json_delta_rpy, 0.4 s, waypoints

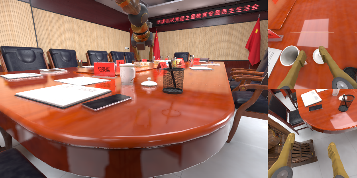R 360 -91 218, 5 73 -68, 85 -39 -35, 100. L 750 368 144, 69 25 -68, 33 -94 0, 40. Camera 164 51 141, 82 53 -23, 54 -84 -1

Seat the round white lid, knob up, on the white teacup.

{"right": {"position": {"x": -0.4, "y": -0.3, "z": 0.0}}, "left": {"position": {"x": 21.2, "y": -15.0, "z": -67.4}, "rotation": {"roll": -0.5, "pitch": 0.8, "yaw": -2.6}, "grip": 0.48}}
